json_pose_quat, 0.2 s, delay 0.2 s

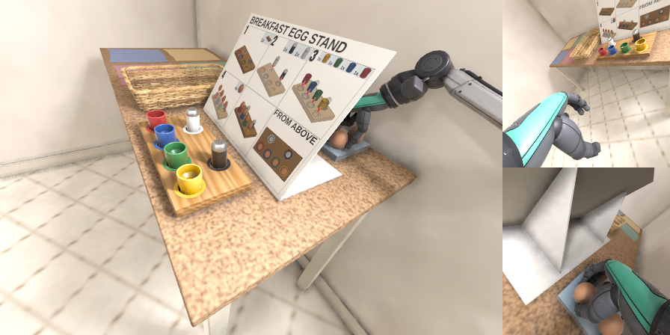R 612 -413 840, -6 7 -100, 83 56 -1, 38, tips 15 19 125, 24 71 125, 6 73 125, -10 41 61, -21 40 55. L 392 368 988, 1 -1 -100, -94 34 -1, 62, tips 15 -8 124, 24 -85 126, 6 -85 125, -10 -41 66, -22 -39 59. Base. Head -18 20. Camera 251 -29 1105, 70 -29 -65, -29 -95 11
{"right": {"position": [0.612, -0.413, 0.840], "rotation": [0.042, -0.470, -0.881, -0.019], "gripper": 0.038, "thumb": [0.015, 0.019, 0.125], "index": [0.024, 0.071, 0.125], "middle": [0.006, 0.073, 0.125], "ring": [-0.010, 0.041, 0.061], "little": [-0.021, 0.040, 0.055]}, "left": {"position": [0.392, 0.368, 0.988], "rotation": [0.000, -0.574, 0.819, -0.007], "gripper": 0.062, "thumb": [0.015, -0.008, 0.124], "index": [0.024, -0.085, 0.126], "middle": [0.006, -0.085, 0.125], "ring": [-0.010, -0.041, 0.066], "little": [-0.022, -0.039, 0.059]}, "base": [0.000, 0.000, 0.000], "head": [-0.314, 0.351]}

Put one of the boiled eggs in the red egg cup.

{"right": {"position": [0.612, -0.413, 0.850], "gripper": 0.023, "thumb": [0.015, 0.026, 0.124], "index": [0.023, 0.069, 0.125], "middle": [0.006, 0.069, 0.124], "ring": [-0.010, 0.042, 0.059], "little": [-0.021, 0.040, 0.054]}, "left": {"index": [0.024, -0.085, 0.125], "little": [-0.021, -0.039, 0.059]}}
